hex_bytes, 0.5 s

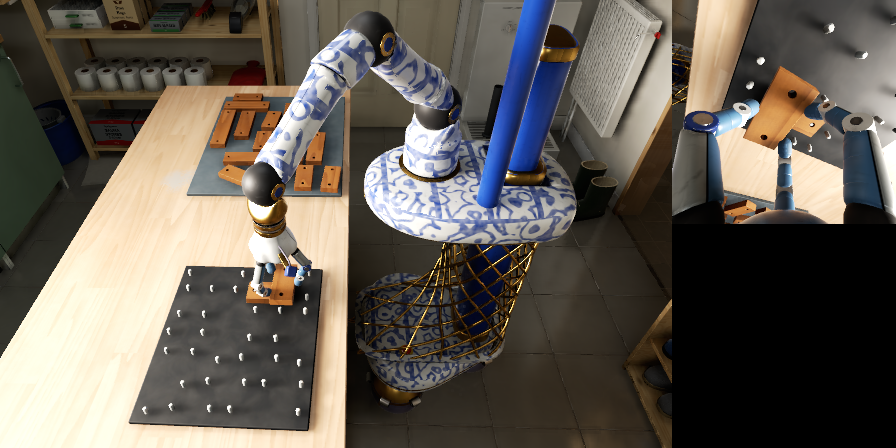R -130 754 645, 0 100 1, -100 0 5, 56, tips 0 -40 147, 28 18 146, -29 18 146. Base. Camera 822, -1 68 73, 100 1 0

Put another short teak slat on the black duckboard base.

B5F8468A6800800800B68800800800800800800800800800800800800
